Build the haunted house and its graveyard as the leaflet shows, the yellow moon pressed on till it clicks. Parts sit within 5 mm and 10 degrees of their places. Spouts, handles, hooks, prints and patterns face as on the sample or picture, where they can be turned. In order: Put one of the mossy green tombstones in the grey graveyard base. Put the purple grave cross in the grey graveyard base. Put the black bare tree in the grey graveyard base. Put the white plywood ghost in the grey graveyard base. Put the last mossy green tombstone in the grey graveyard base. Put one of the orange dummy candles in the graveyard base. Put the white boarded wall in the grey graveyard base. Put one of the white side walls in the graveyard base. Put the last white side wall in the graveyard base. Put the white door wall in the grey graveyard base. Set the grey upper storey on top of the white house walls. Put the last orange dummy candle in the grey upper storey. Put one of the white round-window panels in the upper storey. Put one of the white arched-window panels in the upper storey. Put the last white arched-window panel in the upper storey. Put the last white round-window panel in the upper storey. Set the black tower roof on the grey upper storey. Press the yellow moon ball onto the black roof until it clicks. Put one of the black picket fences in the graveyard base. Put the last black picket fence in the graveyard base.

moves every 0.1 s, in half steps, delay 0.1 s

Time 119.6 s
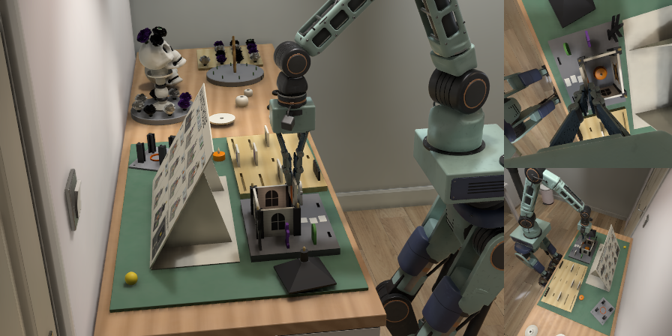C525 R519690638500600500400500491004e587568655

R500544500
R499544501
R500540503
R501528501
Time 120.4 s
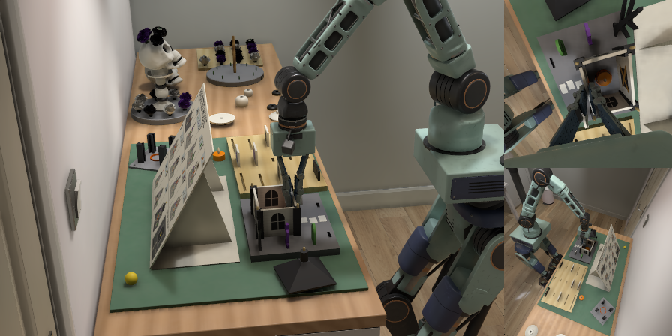C525 R519703638500600501400500491017e581572652

hold
hold
hold
R500484500
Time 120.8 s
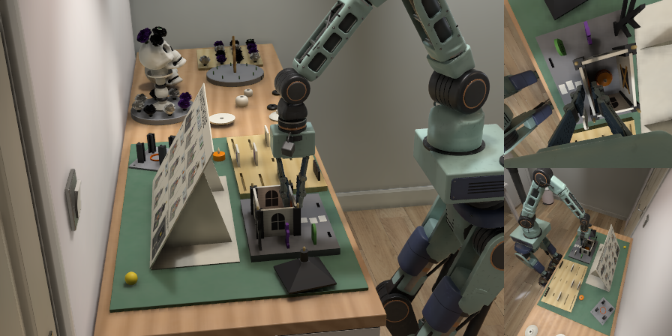C525 R519703638500600501400500491018e581572652

R501468501
R502450510
R502442524501496501500
R503448555501492501500
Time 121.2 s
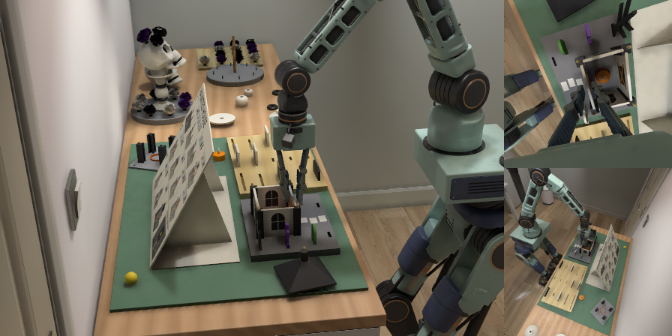C525 R519695639500600501400500491018e587568655

R503458586501490501500
R501470606501488504500
R498478612501486504500
R492486612503484503500
